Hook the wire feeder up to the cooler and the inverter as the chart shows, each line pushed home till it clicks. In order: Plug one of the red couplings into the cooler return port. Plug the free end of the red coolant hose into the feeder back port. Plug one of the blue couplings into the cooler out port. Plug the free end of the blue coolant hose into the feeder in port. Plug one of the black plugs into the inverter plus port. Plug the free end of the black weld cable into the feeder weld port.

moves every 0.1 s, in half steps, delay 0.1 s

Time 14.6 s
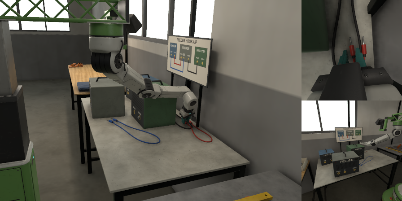C518 R565663640498585552587476543026e493587575

R500512500
R500510500498498501500
R500510500
R500512500
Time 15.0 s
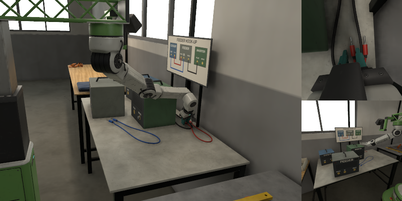C518 R565665640497586551587476544026e495586574

R500500500
hold
hold
hold
hold
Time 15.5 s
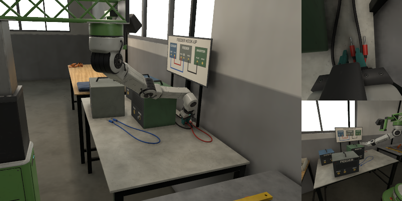C518 R565665641497586551587476544026e496586574

hold
R500498504
R500498507498502501500
R496500505495508508500
R492500498494514513500
R485502495493518519500
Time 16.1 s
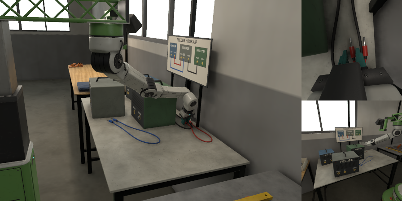C518 R564665641497587550588479542026e497585574

R482502495492522522500
R484502494493522519500
R484502494495522515500
R487502494497518509500
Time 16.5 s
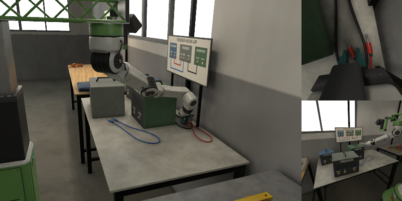C518 R561665640492588546596494529026e498584575

R491502497499510506500
R496502498499504503500
R497500499
hold
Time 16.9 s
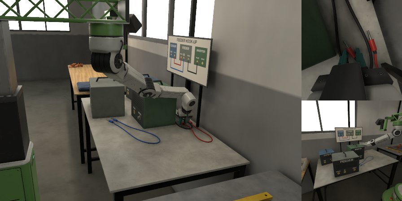C518 R559666640491588546598499520026e495585575

R500500500500500500474
hold
hold
hold
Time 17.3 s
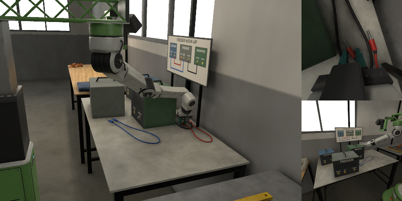C518 R559666640491588546598499520022e495585575

hold
hold
R499496498
R498482494
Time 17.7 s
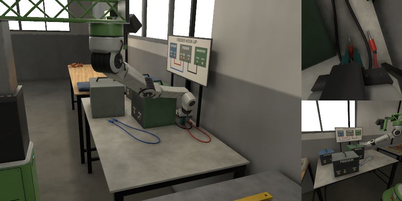C518 R559666640491588546598499520015e495585575

R501466490
R505454485
R504450483
R503458486
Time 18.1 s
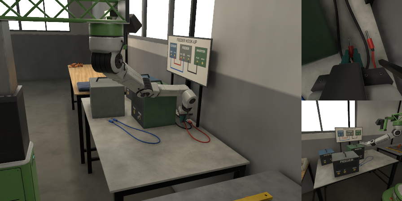C518 R560660638491588546598499520015e491586577

R502472492
R501486494
R499494498
hold
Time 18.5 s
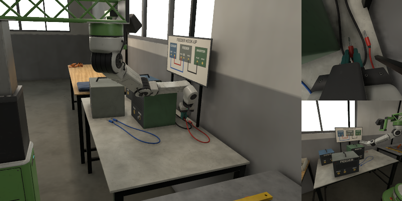C518 R560653635491588546598499520015e488586579

hold
R505480492500500496500e489494509
R508460483500500493500
R510438475498500489500
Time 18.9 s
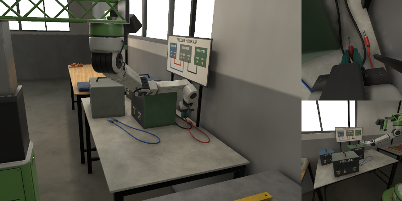C518 R561650634493588546598497520015e487585579

R513424468497500488500
R516410466497500485500
R517408463497500485500e481486515
R516406461497500485500e485482514
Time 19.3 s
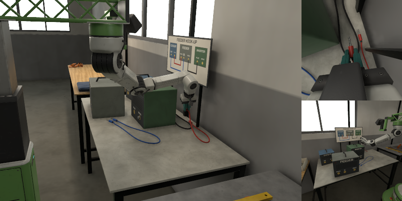C518 R564634627502589545597488520015e481585582

R517406460496500483500e492482513
R518404462496500483500e496480512
R518406462497500485500e500478512
R518406462497500485500e505476511
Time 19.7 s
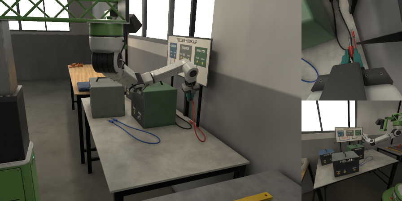C518 R567613619513589543595476520015e479581585

R518404462499500484500e507476510
R516404461499500484500e510476508
R517406463497502485500e513472508
R516416466497502485500e514472507
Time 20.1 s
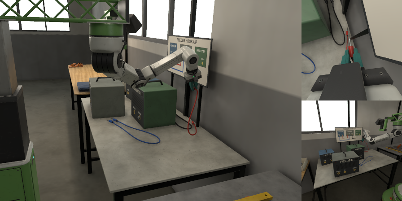C518 R571593611524588542592465520015e480576587

R514428470499502487500e513474506
R509446477499500491500
R506464487498500494500
R503484493
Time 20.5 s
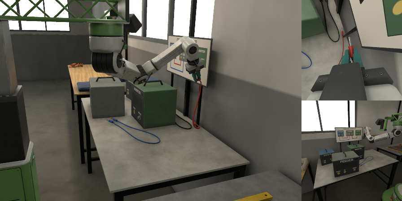C518 R573579605531586541589458520015e483570588

R501494497
hold
hold
R500500500
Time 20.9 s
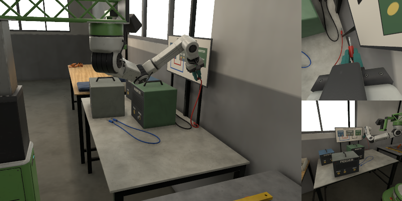C518 R573578605532586541588458520015e483570588

hold
hold
hold
hold
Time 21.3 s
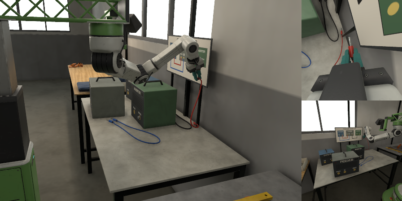C518 R573578605532586541588458520015e483570588

R498498501
R498486501e498488501
R500470500e498470501
R499454498e500456500
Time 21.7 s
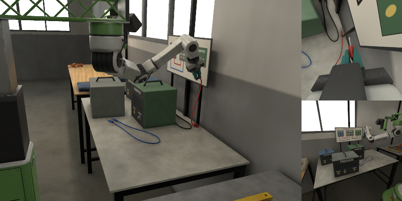C518 R573576605532586541588458520015e483569589

R499446498e503452501
R499450498e503454501
R500454500e501456502
R500460500e500460500
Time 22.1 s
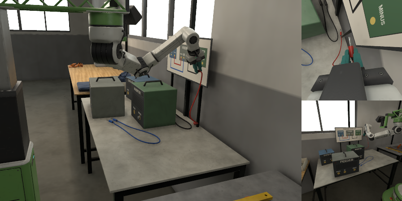C518 R573565605532586541588458520015e484559589

R500460500e500460500
R501462497e499462498
R499474498e496470498
hold
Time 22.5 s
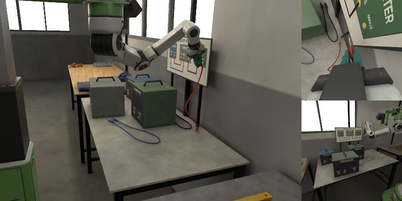C518 R573557605532586541588458520015e484550589

hold
hold
hold
hold
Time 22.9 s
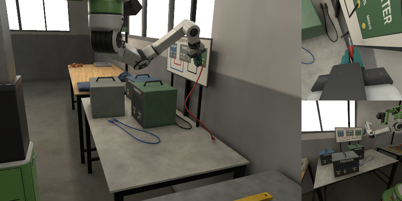C518 R573557605532586541588458520015e483549589

R500498500
hold
hold
hold
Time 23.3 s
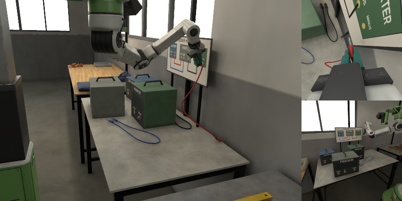C518 R573557605532586541588458520015e483549589

hold
hold
hold
hold
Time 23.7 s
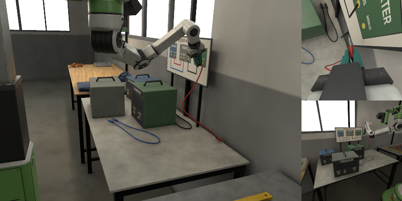C518 R573557605532586541588458520015e483549589

hold
hold
hold
hold
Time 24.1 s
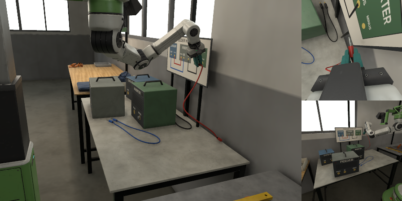C518 R573557605532586541588458520015e483549589

hold
hold
hold
hold
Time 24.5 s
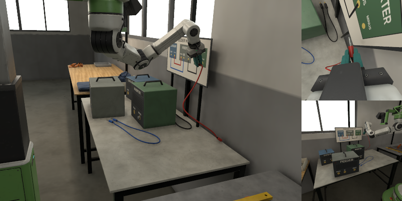C518 R573557605532586541588458520015e483549589

hold
hold
hold
B500503500
B500507500
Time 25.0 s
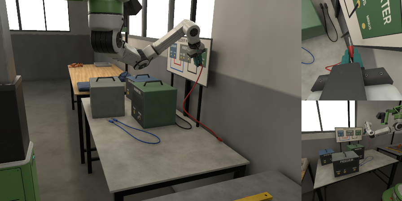C518 R573557605532586541588458520015e483549589

B500510500
B500514500
B499518500
B499521500
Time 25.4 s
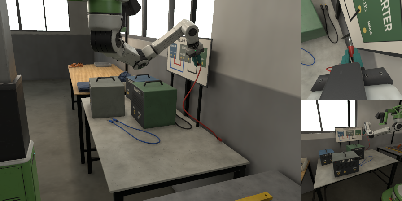C518 R572557609532586541588458520015e482549593

B499524500
B499528500
B500531500
B499534500
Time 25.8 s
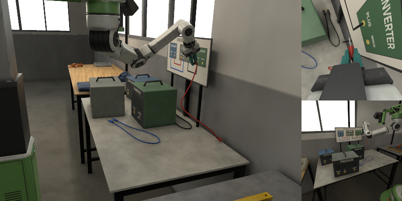C518 R567557619532586541588458520015e477549603

B499537500
B499540500
B499542500
B499544500
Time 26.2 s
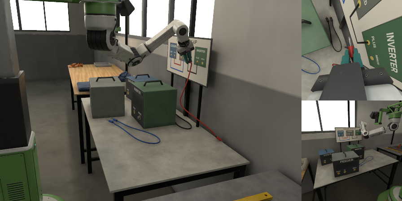C518 R561557634532586541588458520015e471549618

B499547501
B499549500
B498551500
B498553500
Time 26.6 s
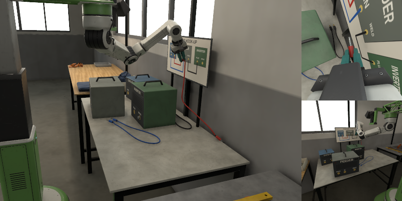C518 R553557654532586541588458520015e463549638

B499554500
B499555500
B499556500
B498556501
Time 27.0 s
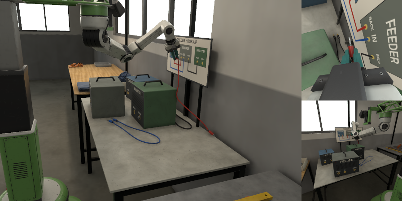C518 R544557676532586541588458520015e454549660

B498557501
B499557500
B499557500
B498557500
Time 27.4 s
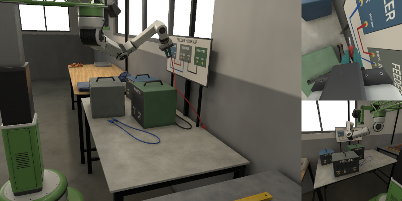C518 R534557700532586541588458520015e444549684

B498556500
B499556500
B499555500
B499553500
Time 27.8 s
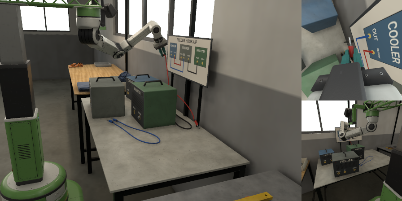C518 R525557724532586541588458520015e435549707

B498552500
B498550500
B499548500
B499546500
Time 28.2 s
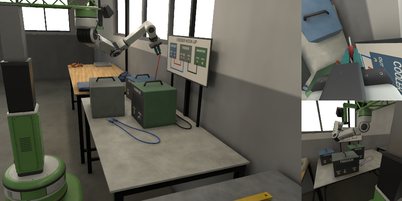C518 R516557745532586541588458520015e426549729

B499544500
B499542501
B499539500
B499536500
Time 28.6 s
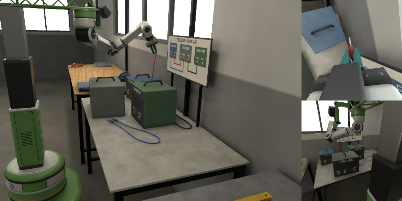C518 R508557764532586541588458520015e418549748

B499533500
B499530500
B499527500
B500523500
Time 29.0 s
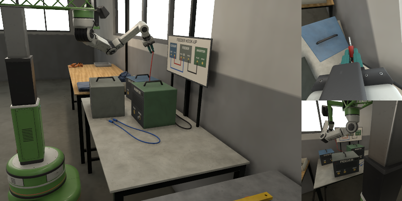C518 R502557778532586541588458520015e412549761

B500520500
B499516500
B499513500
B500509500
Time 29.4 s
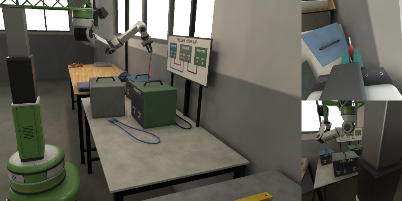C518 R499557786532586541588458520015e409549770

B500505500
hold
hold
hold
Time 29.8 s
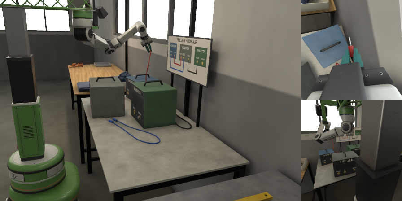C518 R498557789532586541588458520015e408549772

hold
hold
hold
R480504499500504500500e477498508
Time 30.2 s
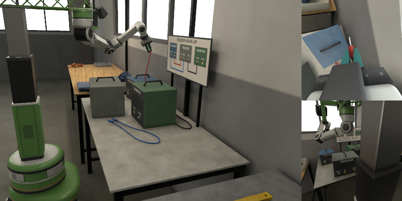C518 R498557789532586541588458520015e408549772

R457512499501508502500e448500515
R432520499501512502500e424510516
R419526496501516502500e404512514
R407530496502516503500e393520507
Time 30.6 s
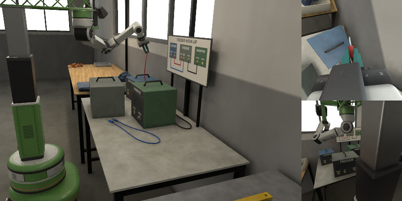C518 R490559789533585540590458515015e398549775

R401530498502518503500e394532495
R402532496502518503500e396542484
R402532496500518504500e398542475
R402532496502518503500e397540466
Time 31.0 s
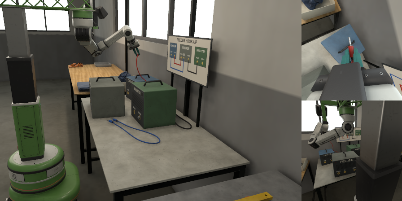C518 R469566788537585538591459502015e375556774

R402534496502520503500e395542456
R404540495503522501500e396546443
R410546494502524499500e401550431
R418556491502526499500e408554417
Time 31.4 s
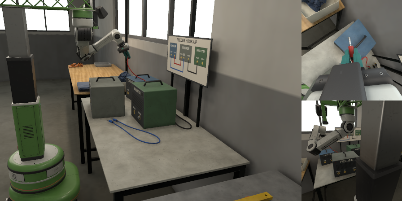C518 R449574787542584534591460487015e353566765

R429566489502530496500e419556405
R444574486500532493500e435558399
R458578487499532491500e454552406
R475574487499530491500
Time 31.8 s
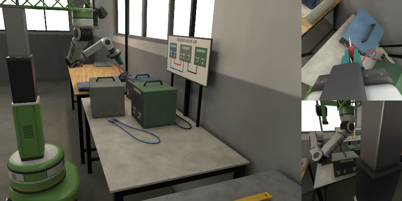C518 R433588785551582525584457468015e335578745

R487564487499528491500
R493548490498520494500
R496530493499512498500
R498514497500506500500
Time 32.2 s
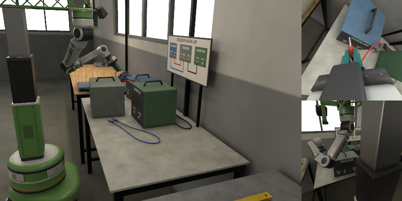C518 R430601783560579514574452453015e331586731

hold
R500500500
hold
hold
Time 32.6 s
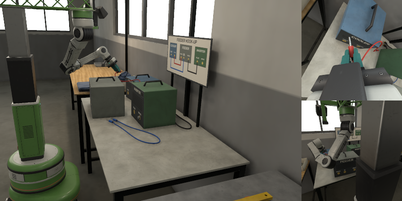C518 R430603782561578512572451451015e331586730

hold
hold
hold
R500500500500502500500
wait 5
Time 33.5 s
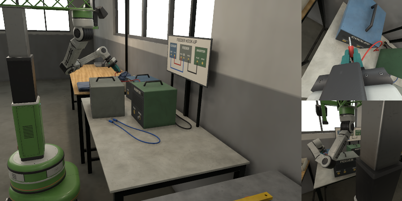C518 R430603782561578512572451450015e331586730

hold
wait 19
Re484480513
Re465456527
Re456440535
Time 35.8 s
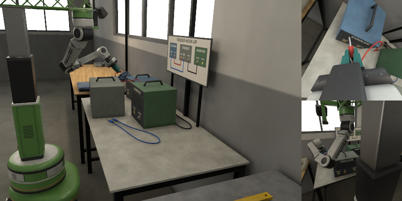C518 R430603783561578512572452450015e330585731

Re459436536
Re465434537
Re469430537
Re473428536
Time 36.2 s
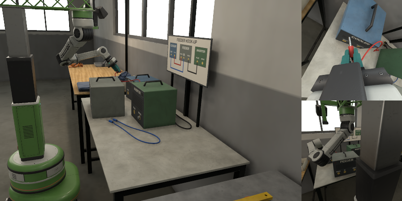C518 R430604783561579512572452450015e321572739

Re479426537
Re483426537
Re488424536
Re495424537
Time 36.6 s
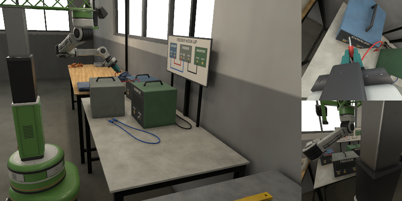C518 R430603782561578512572451450015e316556747

Re500422536
Re504420536
Re509426532
Re513438527
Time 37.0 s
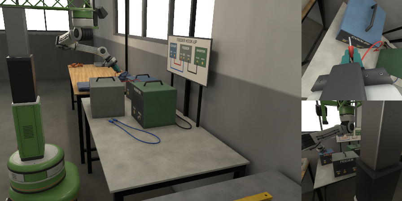C518 R430603783561578512572452450015e316539754

hold
hold
hold
R501516494498504497500
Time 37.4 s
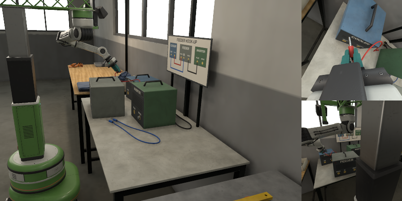C518 R430603782561578512572451450015e317531758

R505534485493510490500
R508554478490516485500
R509568473488522482500
R509580470485524481500
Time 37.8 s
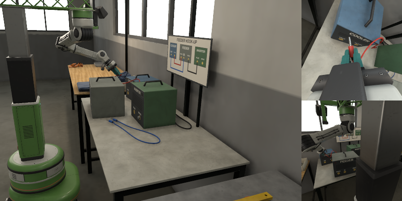C518 R431612779568574502563443447015e316541754

R512582466484524479500
R515582464484524479500
R521580463483522480500e547596462
R532576460483520485500e555576479
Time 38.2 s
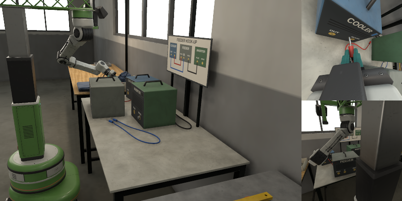C518 R434630772577561480544428446015e321568741

R539572461484518486500e562566486
R543566460487514487500e564558489
R546560461488512489500
R543552463491508494500
